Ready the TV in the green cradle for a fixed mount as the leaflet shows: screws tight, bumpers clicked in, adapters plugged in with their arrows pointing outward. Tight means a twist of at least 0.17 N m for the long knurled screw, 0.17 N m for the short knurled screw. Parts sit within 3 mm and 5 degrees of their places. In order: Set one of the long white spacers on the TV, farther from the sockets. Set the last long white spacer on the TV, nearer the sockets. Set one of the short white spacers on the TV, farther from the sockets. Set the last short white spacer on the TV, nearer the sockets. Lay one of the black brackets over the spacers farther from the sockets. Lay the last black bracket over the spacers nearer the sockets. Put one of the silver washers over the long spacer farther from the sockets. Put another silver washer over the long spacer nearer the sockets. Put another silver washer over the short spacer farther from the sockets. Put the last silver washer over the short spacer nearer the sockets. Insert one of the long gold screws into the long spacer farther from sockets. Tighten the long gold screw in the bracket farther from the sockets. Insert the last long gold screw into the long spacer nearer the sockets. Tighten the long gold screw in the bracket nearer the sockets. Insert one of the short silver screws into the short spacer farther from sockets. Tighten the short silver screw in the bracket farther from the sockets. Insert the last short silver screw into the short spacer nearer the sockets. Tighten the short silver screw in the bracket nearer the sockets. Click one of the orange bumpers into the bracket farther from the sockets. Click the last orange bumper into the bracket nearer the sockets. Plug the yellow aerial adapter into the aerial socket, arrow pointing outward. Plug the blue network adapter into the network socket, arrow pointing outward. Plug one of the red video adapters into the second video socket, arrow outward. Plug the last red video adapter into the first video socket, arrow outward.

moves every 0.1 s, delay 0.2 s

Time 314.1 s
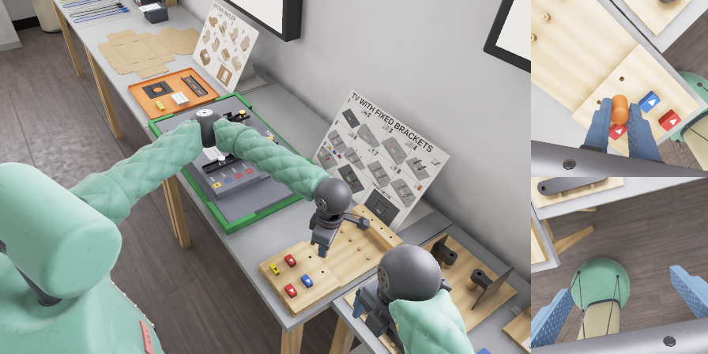C544 R554682334500600500554500416110e567657213 L540724416500600500454500411019e453687504

L462497539
L462499539e449499517
L462499538e448496515
L461499539
L460499540
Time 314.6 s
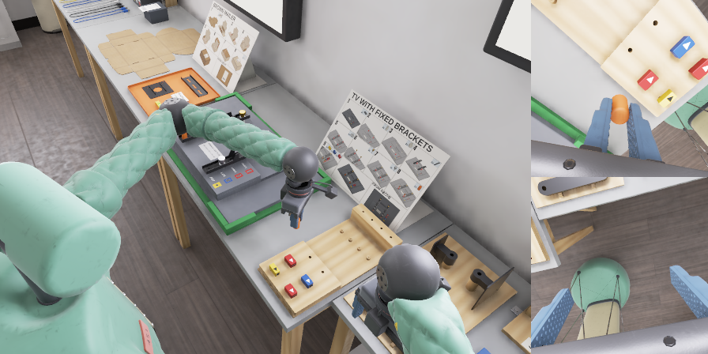C544 R554682334500600500554500416110e566657212 L521718436500600500454500411019e427685516

L461499540
L461499540
L462499538
L462499539e444493500
L462499539e446492497
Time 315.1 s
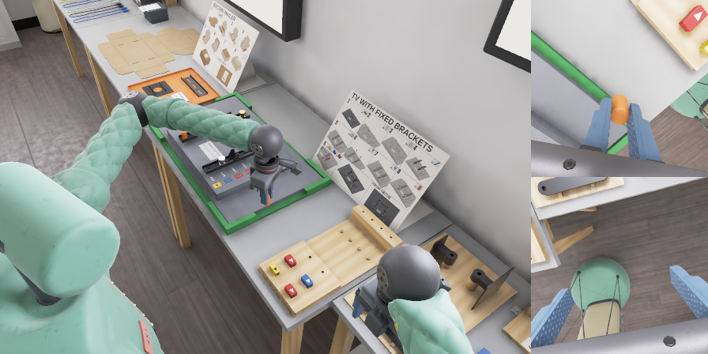C544 R554682334500600500554500416110e566657212 L499718460500600500454500411019e388683522

L462498539e448494494
L462498539e449494492
L461499539
L461500539
L462499538
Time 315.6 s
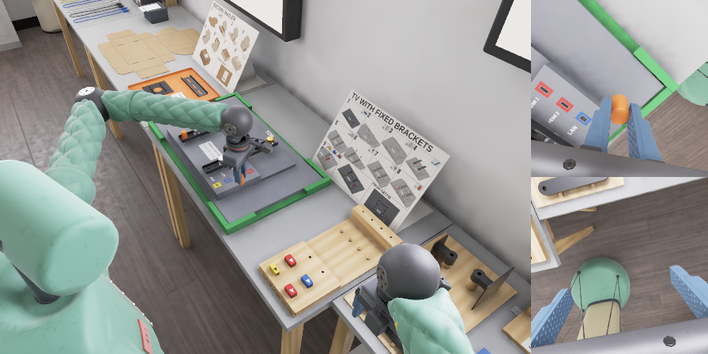C544 R554682334500600500554500416110e566656212 L481718479500600500454500411019e362679519

L462499539
L464498537
L467499533
L476505523
L487510513
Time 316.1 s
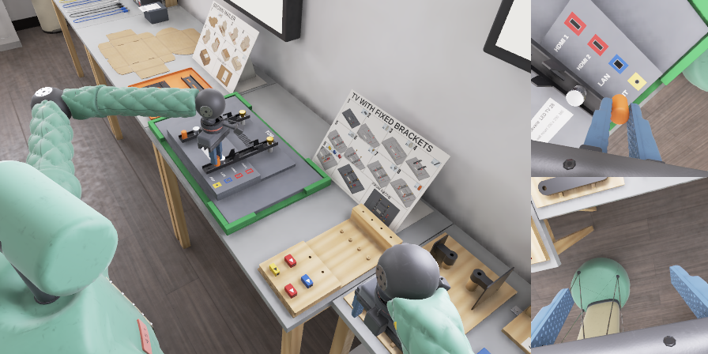C544 R554682334500600500554500416110e566657212 L460718501500600499454500411019e335674511

L496507504
hold
L499499498
hold
L499498499
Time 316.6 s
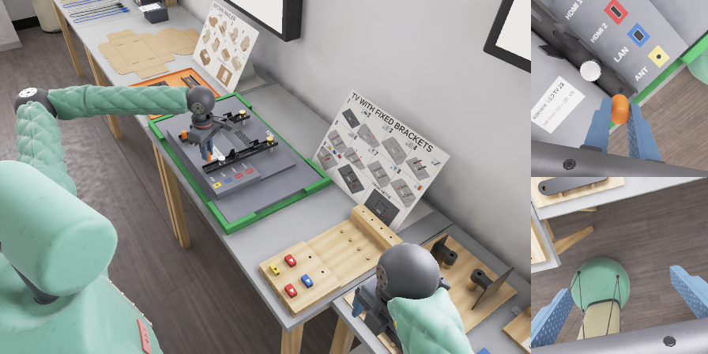C544 R554682334500600500554500416110e567657212 L454722508500600500454500411019e327673508

hold
L501498498
L502498497
hold
hold
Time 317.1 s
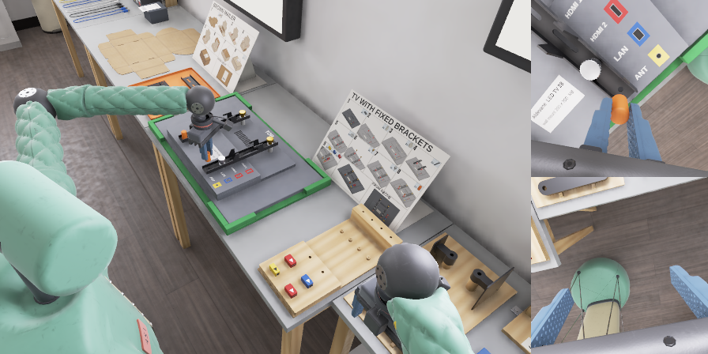C544 R554682334500600500554500416110e567657213 L453722508500600500454500411019e327673508

hold
L498507498
L497516498
L498517499
L500513499
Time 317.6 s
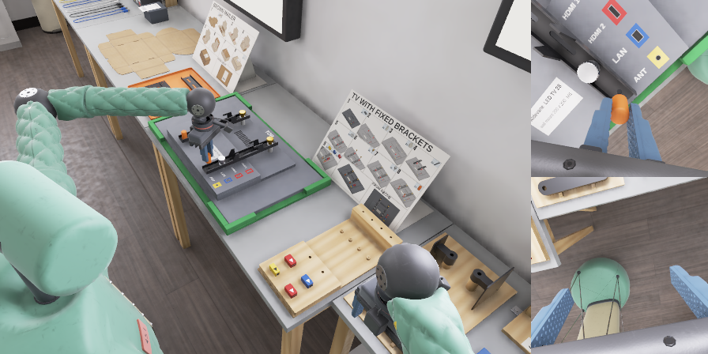C544 R554682334500600500554500416110e567657212 L453724508500600500454500411019e327673508

L500510499
L500507499
hold
L499499498
hold
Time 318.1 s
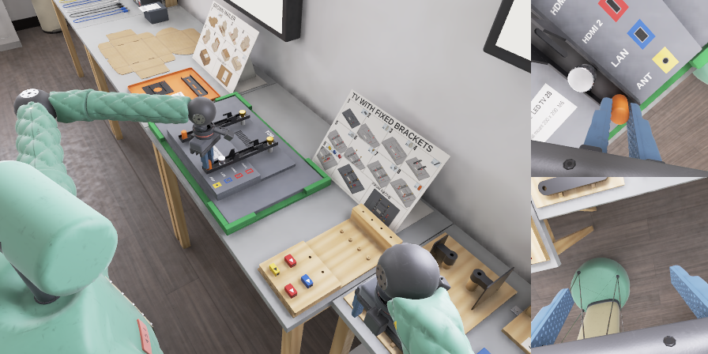C544 R554682334500600500554500416110e567657212 L453731508500600500454500411019e327674508

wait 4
L499499498
hold
hold
hold
L499502498
L499505498
L499508498
L499511498
hold
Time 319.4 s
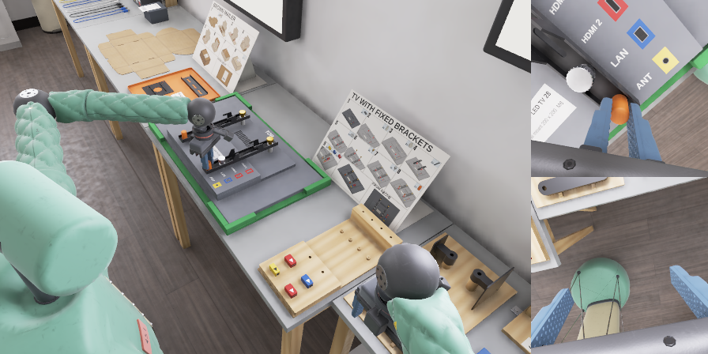C544 R554682334500600500554500416110e567657212 L453731508501600500454501411019e327674508

hold
L499504498
L499498498
L498497498
L498496497
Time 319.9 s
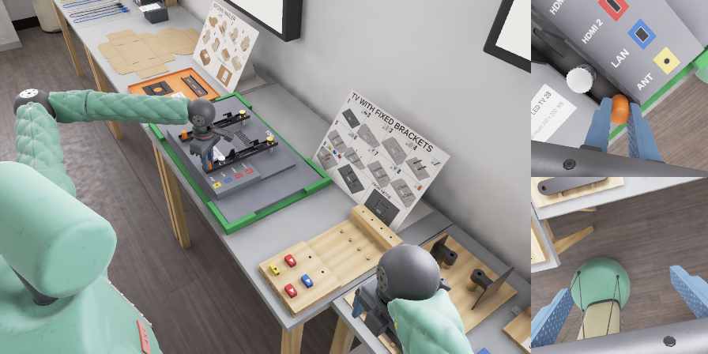C544 R554682334500600500554500416110e567657213 L453732508500600500454500411018e327674508

hold
hold
L499498498500500500500
hold
hold
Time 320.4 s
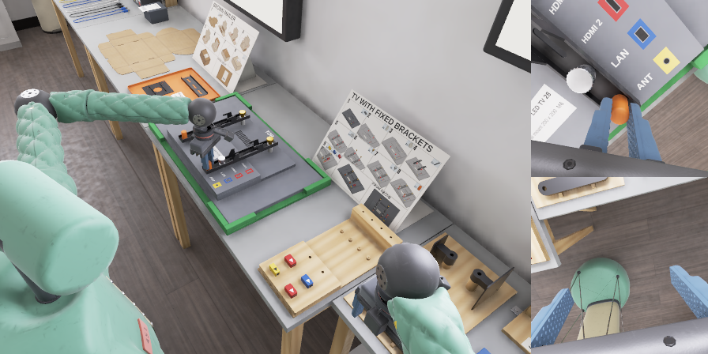C544 R554682334500600500554500416110e566657212 L453732508500600500454500411018e327674508

hold
L500498499
hold
hold
hold
L499498499501500500512
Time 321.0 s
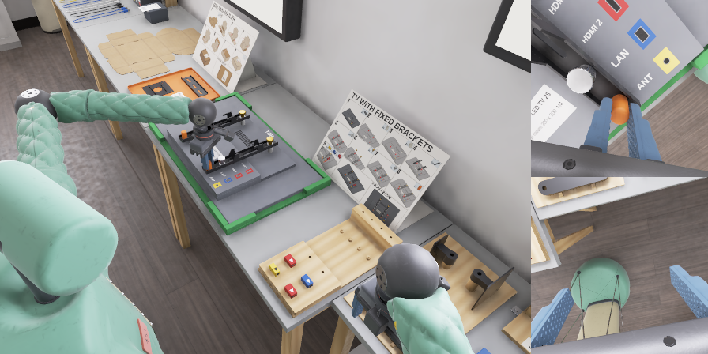C544 R554682334500600500554500416110e567657212 L453732508500600500454500411018e327674508

hold
hold
hold
hold
L500491498500500499500
L500478497
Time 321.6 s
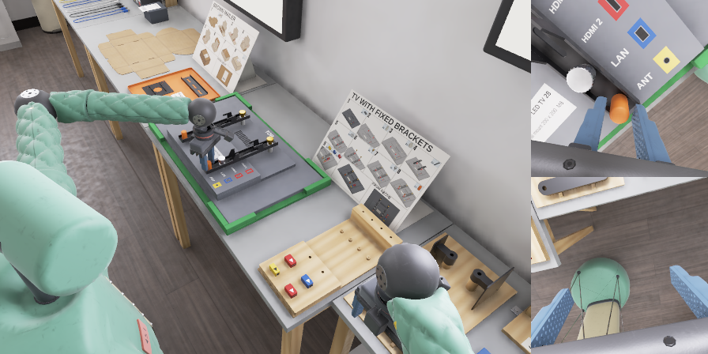C544 R554682334500600500554500416110e567657212 L453731508499600500454500411030e327674508

L505474487500497500500
L515478472500492500500
L524487459500488500500
L527494455500486500500
L528498452500485500500
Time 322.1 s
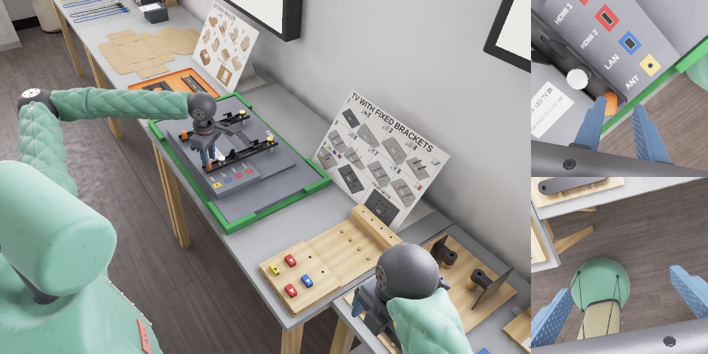C544 R554682334500600500554500416110e566657212 L456723502500600500459500409030e330674510

L527499452500485500514e547511516
L527499451500485500500
L527498451499485500500
L528499451499484500500
L527499453500485500500
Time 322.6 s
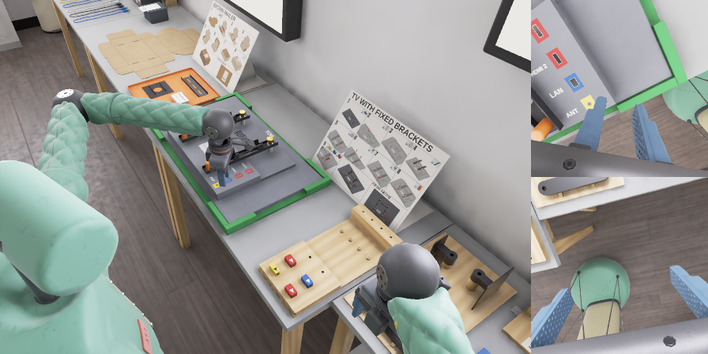C544 R554682334500600500554500416110e567657212 L472722474500600501489501401042e359681519

L527499453500485500500e561510507
L527498452500485499500
L527498453500485499500
L527499453499485500500
L527499453499485500500
